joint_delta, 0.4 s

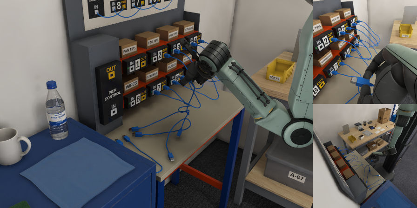R joints -37 -8 142 -53 -108 100, 462 58 264, 62 11 -78, 18 -98 0, 3, tips 19 40 128, 25 69 131, 8 55 75, -13 52 67. Torso joints 735. Base. Camera -176 830 714, 63 -61 -48, -69 -72 2

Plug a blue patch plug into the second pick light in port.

R493510502479480508497t503508497i501490494m500500499r500500499
